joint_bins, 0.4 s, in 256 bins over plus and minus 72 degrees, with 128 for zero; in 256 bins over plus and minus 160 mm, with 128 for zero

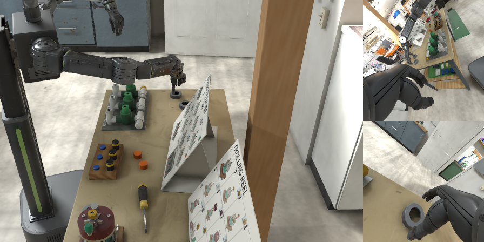R joints 83 33 -100 66 111 -42 -34, 634 -128 46, -1 0 -100, 54 84 0, 76, tips 12 -5 104, 20 83 105, 6 83 105, -8 34 56, -18 33 50. L joints 116 77 -111 109 124 -65 -50, 443 281 203, 1 0 -100, -26 97 0, 31, tips 13 -17 105, 20 -61 105, 6 -61 105, -9 -34 55, -18 -32 50. Torso joints 737. Base. Camera 80 -1704 995, 29 77 -56, 94 -34 1

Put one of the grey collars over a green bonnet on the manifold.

128 128 128 128 128 128 128 237 128 130 127 128 128 128 128 128 128 128 128 128 128 128 128 128 128 128 128 128 128 128 99 128 128 128 128 128 128 128 128 128 128 128 128 128 128 128 128 128 128 128
